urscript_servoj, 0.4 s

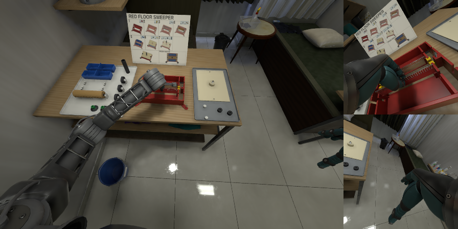R joints 107 92 -89 128 -109 82 -128, 450 -410 1077, -1 0 -100, 96 -29 -1, 96, tips 15 -12 123, 21 106 124, 4 106 125, -13 107 122. L joints 46 31 -41 95 17 -89 56, 650 228 909, 7 2 -100, -93 -37 -7, 0, tips 15 -39 124, 24 -52 126, 6 -54 125, -10 -43 56. Torso joints 299. Base. Head 19 61. Camera 222 21 1445, 45 15 -88, 32 -95 0
servoj([1.8729, 1.6035, -1.5572, 2.2289, -1.8944, 1.4390, -2.2284]) # right
rq_move(0) # right
set_thumb([0.015, -0.012, 0.123]) # right
set_index([0.021, 0.106, 0.124]) # right
set_middle([0.004, 0.106, 0.125]) # right
set_ring([-0.013, 0.107, 0.122]) # right
servoj([0.8036, 0.5417, -0.7202, 1.6564, 0.3024, -1.5472, 0.9734]) # left
rq_move(255) # left
set_thumb([0.015, -0.039, 0.124]) # left
set_index([0.024, -0.052, 0.126]) # left
set_middle([0.006, -0.054, 0.125]) # left
set_ring([-0.010, -0.043, 0.056]) # left
set_torso([0.299])
set_base([0.000, 0.000, 0.0000])
set_head([0.3236, 1.0711])

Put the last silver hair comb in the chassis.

servoj([0.8000, 0.5526, -0.7439, 1.6487, 0.3054, -1.5233, 0.9932]) # left
set_thumb([0.016, -0.047, 0.121]) # left
set_index([0.023, -0.047, 0.125]) # left
set_middle([0.006, -0.050, 0.123]) # left
set_base([0.000, 0.000, 0.0001])
